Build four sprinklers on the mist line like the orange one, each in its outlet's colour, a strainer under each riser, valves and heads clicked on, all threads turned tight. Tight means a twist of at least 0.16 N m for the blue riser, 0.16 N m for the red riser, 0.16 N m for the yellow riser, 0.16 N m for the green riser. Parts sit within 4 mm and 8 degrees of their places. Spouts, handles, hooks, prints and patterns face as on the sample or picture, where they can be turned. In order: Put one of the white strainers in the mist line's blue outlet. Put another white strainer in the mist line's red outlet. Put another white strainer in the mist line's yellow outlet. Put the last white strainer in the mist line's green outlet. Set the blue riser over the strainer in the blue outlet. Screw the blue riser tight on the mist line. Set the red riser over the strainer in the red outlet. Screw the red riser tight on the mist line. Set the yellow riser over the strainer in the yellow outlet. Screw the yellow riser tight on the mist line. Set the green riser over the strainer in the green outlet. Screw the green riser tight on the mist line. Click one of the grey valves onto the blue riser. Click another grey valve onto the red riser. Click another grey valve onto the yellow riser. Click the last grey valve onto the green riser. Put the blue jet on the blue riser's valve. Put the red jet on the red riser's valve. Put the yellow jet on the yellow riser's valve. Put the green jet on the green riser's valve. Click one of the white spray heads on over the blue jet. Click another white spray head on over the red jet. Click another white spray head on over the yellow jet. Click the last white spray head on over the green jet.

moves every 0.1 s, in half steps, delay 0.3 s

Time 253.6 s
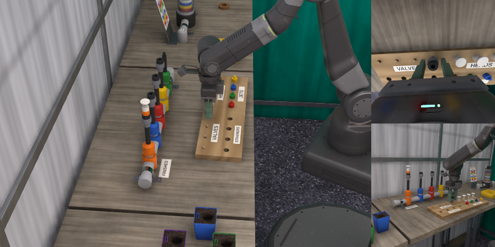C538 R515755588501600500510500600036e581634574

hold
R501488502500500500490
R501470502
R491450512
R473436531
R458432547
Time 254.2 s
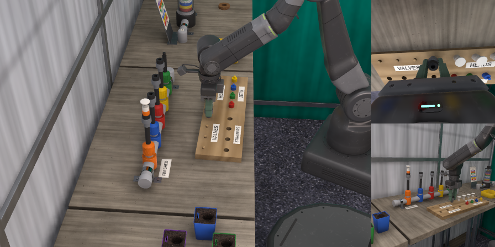C538 R515754588501600500510500599026e582634574

R451432558
R446434562
R446436562
R445436560
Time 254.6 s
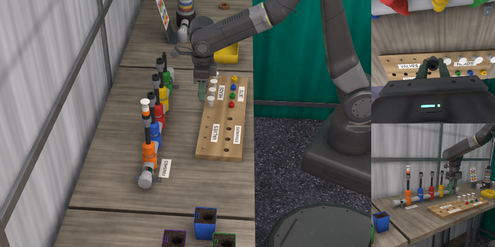C538 R508740595501600500510500600026e584632576

R445436560
R445438563
R443442564
R446454562
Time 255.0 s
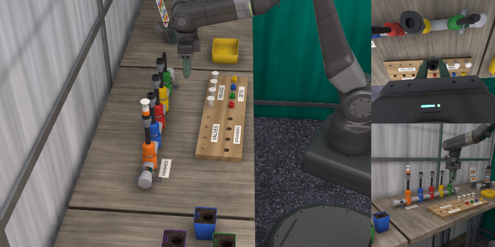C538 R496726609501600500510500600026e579635581

R450470556
R461486545
R474498532
R488502517
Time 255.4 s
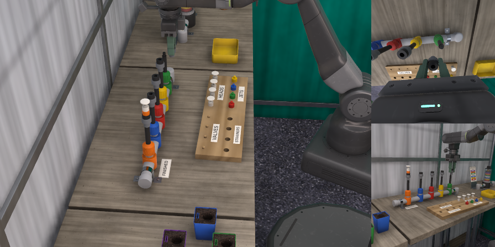C538 R484715622501600500510500600026e570642587

hold
hold
hold
hold
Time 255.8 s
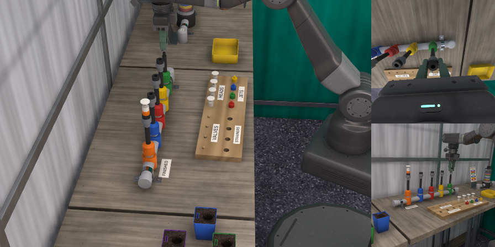C538 R478715628501600500510500600026e563647591

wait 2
R502502499
R502506499
R502510499
R503512500
R503518500
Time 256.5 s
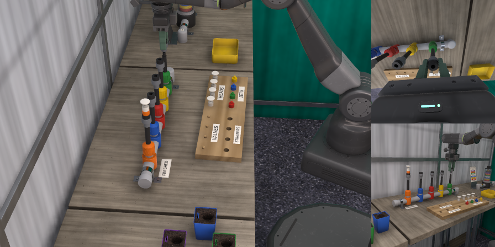C538 R478716628501600500510500600026e563647591

R503524500
R503532500
R503536500
R501536502
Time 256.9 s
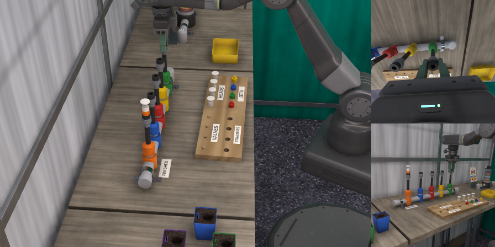C538 R478718628500600500510500600026e562647591

R500532500499500498500
hold
hold
R500518500
